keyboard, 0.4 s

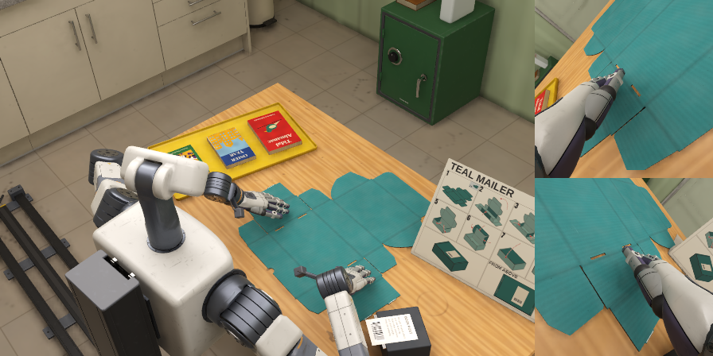R 114 1487 1108, 0 100 0, 46 0 89, 28, tips 57 104 74, 27 141 100, 5 153 102, -17 144 98, -39 121 88. L -123 1487 1400, 0 100 0, -90 -1 -44, 28, tips 56 -104 74, 27 -141 100, 5 -153 102, -18 -145 97, -40 -123 85. Base. Camera 1500, -4 68 73, 100 6 0

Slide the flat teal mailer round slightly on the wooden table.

R> f5 x1 thumb -2 0 0 L> f6 w1
